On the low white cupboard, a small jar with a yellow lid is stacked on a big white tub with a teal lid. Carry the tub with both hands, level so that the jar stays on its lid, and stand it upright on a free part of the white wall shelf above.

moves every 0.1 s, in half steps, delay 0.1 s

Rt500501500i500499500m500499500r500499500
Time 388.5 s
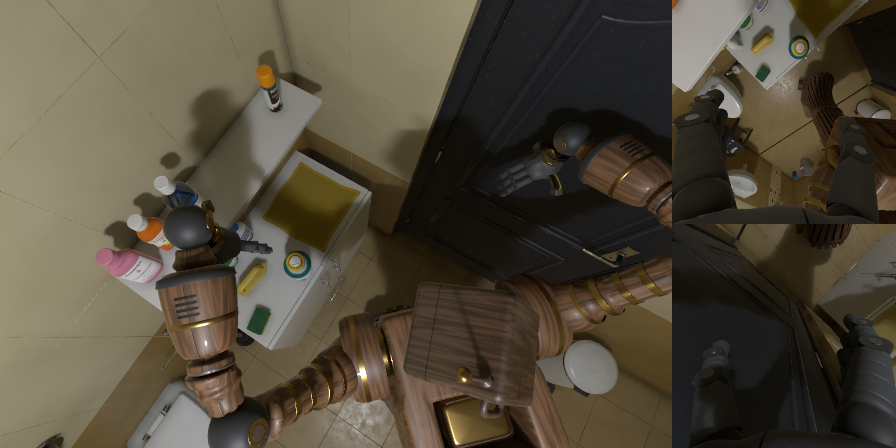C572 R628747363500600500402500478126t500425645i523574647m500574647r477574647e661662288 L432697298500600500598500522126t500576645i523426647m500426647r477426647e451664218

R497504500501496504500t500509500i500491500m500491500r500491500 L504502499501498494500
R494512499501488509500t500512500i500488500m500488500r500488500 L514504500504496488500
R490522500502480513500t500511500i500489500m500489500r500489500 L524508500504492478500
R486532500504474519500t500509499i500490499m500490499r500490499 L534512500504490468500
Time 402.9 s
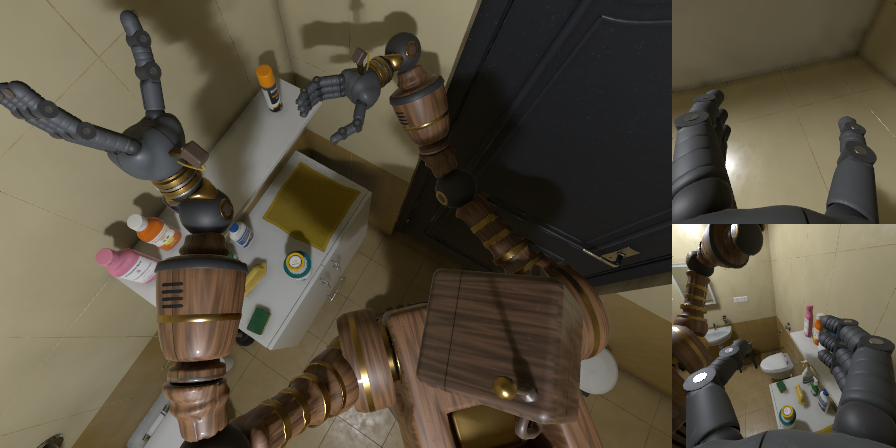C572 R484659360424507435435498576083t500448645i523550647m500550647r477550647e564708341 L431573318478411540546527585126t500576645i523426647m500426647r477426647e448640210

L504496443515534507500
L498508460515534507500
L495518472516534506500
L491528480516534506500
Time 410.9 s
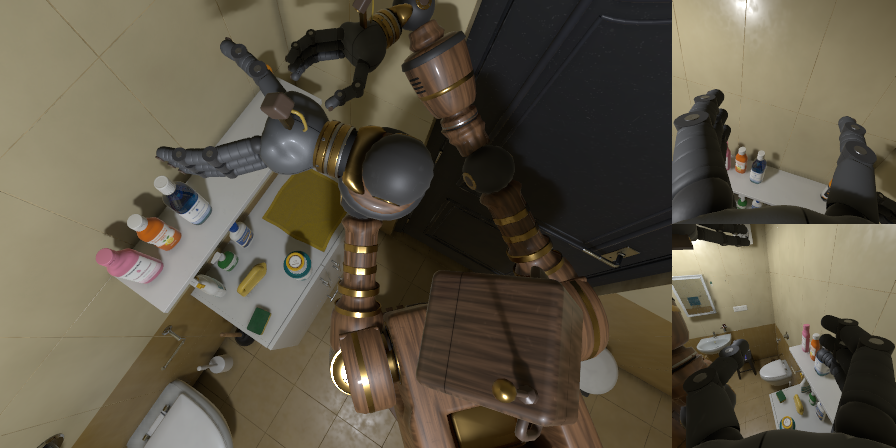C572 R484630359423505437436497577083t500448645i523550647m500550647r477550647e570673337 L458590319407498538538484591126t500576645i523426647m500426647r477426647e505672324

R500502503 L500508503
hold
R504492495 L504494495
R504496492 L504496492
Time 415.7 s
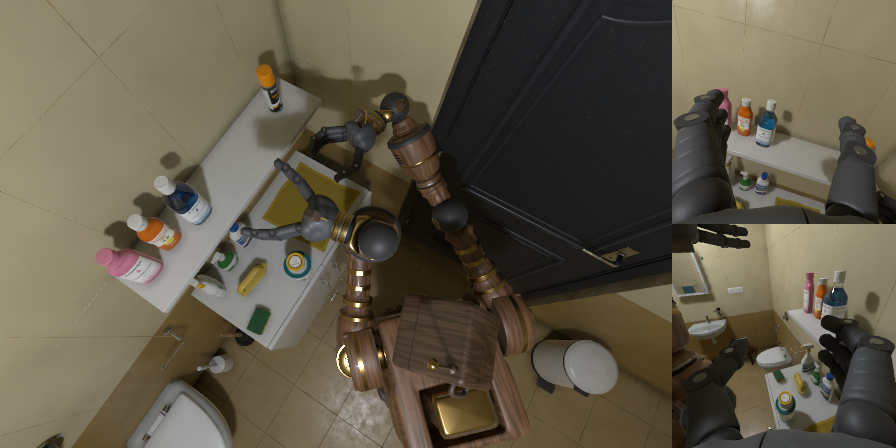C572 R484703360423505436436497577083t500448645i523550647m500550647r477550647e570746337 L457664319407498538537484591126t500576645i523426647m500426647r477426647e506746324

R500524500e500524500 L500524500e500524500
R500532500e500532500 L500532500e500530500
R500538497e500542503 L500538497e500538500
R501544494e498556504 L502544496e501546502
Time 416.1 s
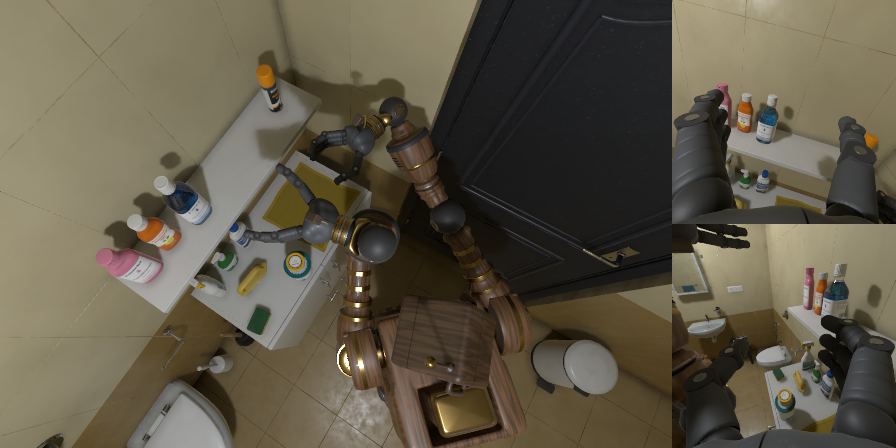C572 R484711360423505436436497577083t500448645i523550647m500550647r477550647e569753337 L457671319407498537537485591126t500576645i523426647m500426647r477426647e506753324

R502552499e496566508 L502550499e502550503
R502554503e497564507 L501552504e502552503
R502548503e500554503 L501548504e501548502
R502544499e500548503 L500546500e501546502
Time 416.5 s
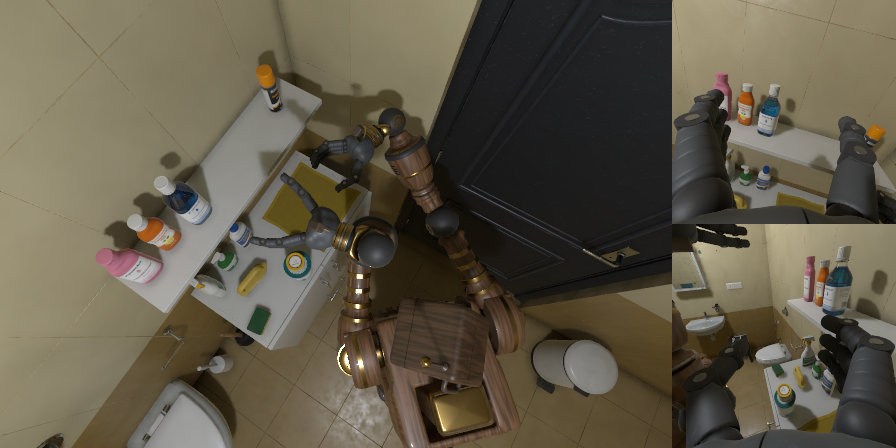C572 R484722360423505437436498577083t500448645i523550647m500550647r477550647e569767338 L457682320407498538538485591126t500576645i523426647m500426647r477426647e506764325

R500540497e500540500 L499540496e500542500
R499540496e500540500 L500540497e500540500
R498540497e499542498 L500542497e500542500
R499540498e499538498 L499540498e499540498
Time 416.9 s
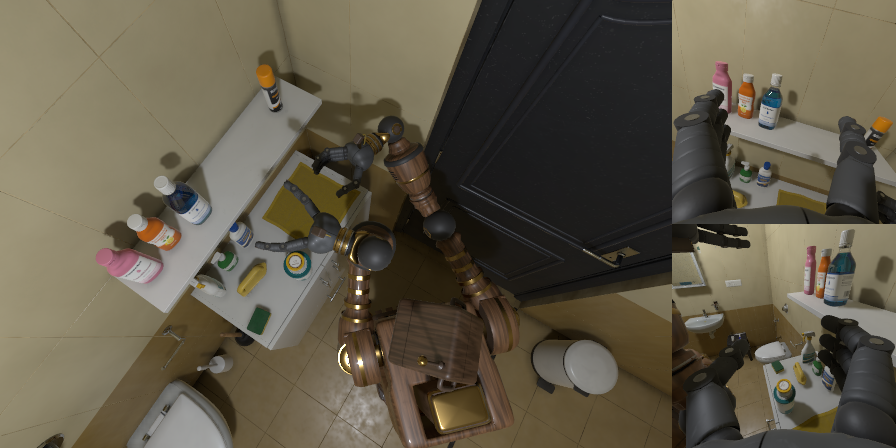C572 R484731360423505437436497577083t500448645i523550647m500550647r477550647e569776338 L457692319407498538538485591126t500576645i523426647m500426647r477426647e506774325

R500540500e500538500 L499540498e499540498
R502540499e500540500 L500540497e500540500
R502542499e500544500 L502542499e500542500
R502544499e500546500 L500544500e500544500
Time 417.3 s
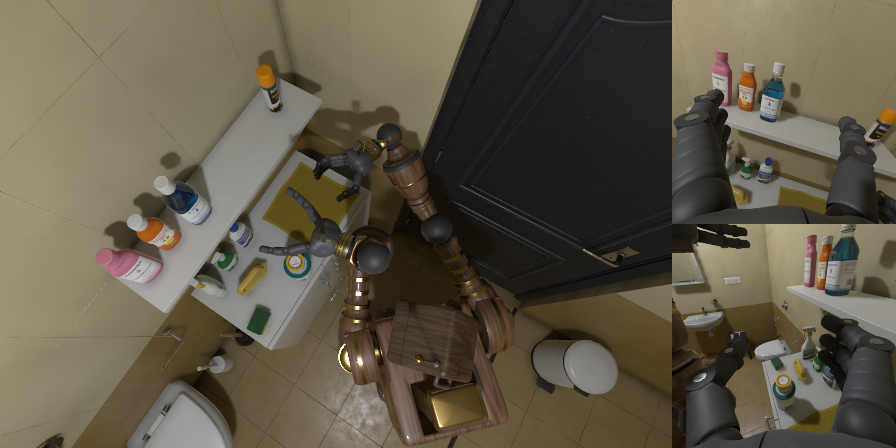C572 R484740360423505436436497577083t500448645i523550647m500550647r477550647e569785338 L457701319407498538538485591126t500576645i523426647m500426647r477426647e506783325

R500544500e500546500 L500544500e500544500
R499540498e500538500 L500540500e500540500
R499540498e500540500 L502540499e500540500
R500538497e502536499 L500538497e500538500
